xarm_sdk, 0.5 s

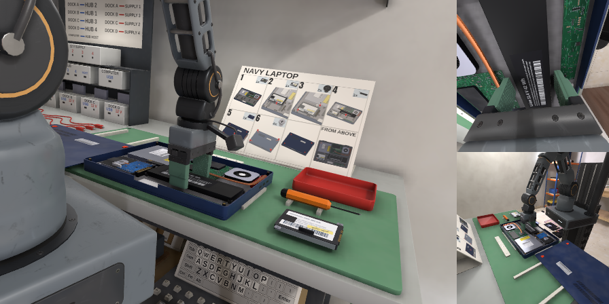R 423 89 36, 0 1 -100, -98 -20 0, 70. Base. Camera -6 -317 257, 78 57 -27, 62 -78 12
arm.set_servo_cartesian([422.9, 88.5, 35.5, -179.7, 0.2, -78.6])
arm.set_gripper_position(634)
base.move(0.0, 0.0, 0.0)

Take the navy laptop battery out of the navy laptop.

arm.set_servo_cartesian([423.7, 88.6, 37.0, -179.8, 0.2, -78.8])
arm.set_gripper_position(431)
base.move(0.1, 0.0, 0.0)
